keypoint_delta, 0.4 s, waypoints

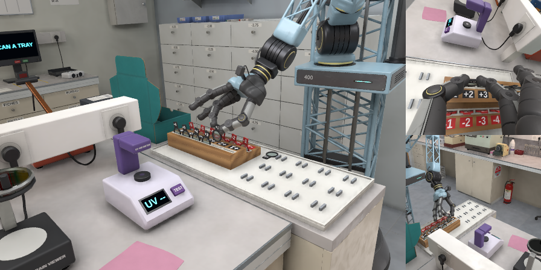R 33 301 892, -67 65 -36, -63 -26 73, 13, tips 0 -20 176, 30 95 176, 0 16 178, -30 95 176. Camera 430, -2 35 94, 100 5 0

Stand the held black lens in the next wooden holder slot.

R499518498493498510508504492t500509496i500500500m500487495r500500500
